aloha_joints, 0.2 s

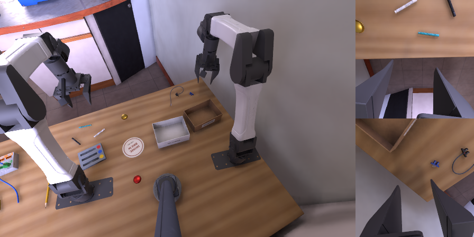R joints 3 28 74 79 90 24, 411 -265 105, -1 0 -100, 37 93 0, 56. L joints 1 24 77 79 90 -1, 396 296 111, 0 -1 -100, 4 100 -1, 75. Camera -92 -16 632, 52 -12 -84, -23 -97 0
[0.013, 0.427, 1.345, 1.373, 1.566, -0.023, 1.00, 0.048, 0.484, 1.286, 1.384, 1.570, 0.427, 0.75]

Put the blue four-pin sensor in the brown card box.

[0.013, 0.427, 1.345, 1.373, 1.566, -0.023, 1.00, 0.078, 0.503, 1.296, 1.340, 1.570, 0.733, 0.64]
